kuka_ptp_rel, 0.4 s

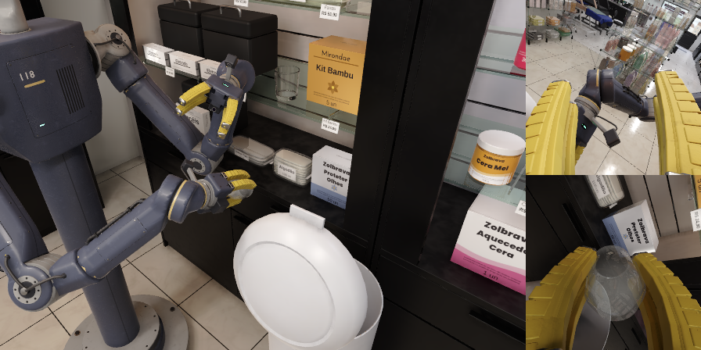R joints 38 11 -38 100 93 -78 111, 579 122 1007, 11 90 -42, 57 28 77, 38. L joints 34 9 2 125 117 -104 -141, 519 63 1215, 23 -97 -8, -86 -24 45, 86. Camera 1032 -555 1586, -42 72 -55, 87 49 -2

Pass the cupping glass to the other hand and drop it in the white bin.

R: PTP_REL {A1 -1.48, A2 -3.89, A3 -2.35, A4 -1.93, A5 -19.92, A6 -1.28, A7 13.36}
R: GRIP(28.5)
L: GRIP(85.2)
